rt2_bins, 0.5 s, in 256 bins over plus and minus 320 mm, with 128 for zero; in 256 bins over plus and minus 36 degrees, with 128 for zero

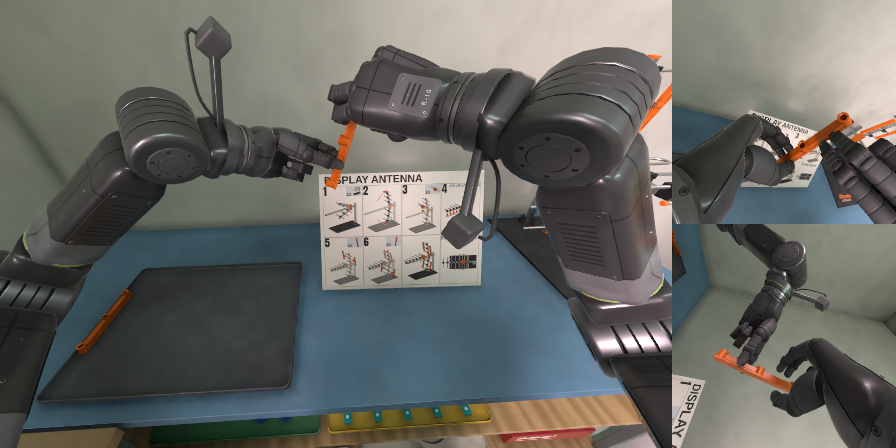R 504 34 439, 90 30 -30, -18 91 38, 28, tips 15 25 125, 24 68 125, 6 68 125, -10 40 66, -22 39 59. L 511 75 373, 23 -89 -39, -95 -30 13, 8, tips 15 -36 124, 24 -59 125, 6 -59 125, -10 -43 56, -22 -42 51. Base. Head 9 29. Camera 145 15 515, 80 13 -58, 15 -99 -2

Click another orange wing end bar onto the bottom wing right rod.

0 135 132 126 119 125 128 230 128 132 128 128 124 128 128 124 128 128 128 128 128 128 128 128 128 128 128 128 128 255 128 128 128 128 128 128 128 128 128 128 128 128 128 128 128 128 128 128 128 128
